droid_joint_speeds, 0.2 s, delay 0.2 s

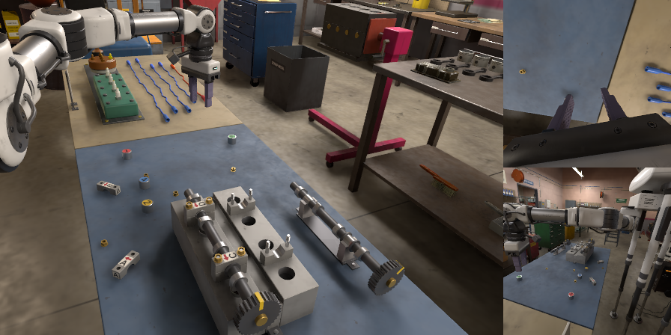R joints -66 96 94 61 83 89 -8, 770 387 136, 0 0 -100, -25 97 0, 50. Torso joints 629. Base. Camera 273 -499 530, 53 67 -52, 80 -59 6

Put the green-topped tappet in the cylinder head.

[0.48, -0.20, 0.09, -0.50, 0.07, -0.13, 0.08, 0.54, 0.000, 0.000, 0.000, 0.00]
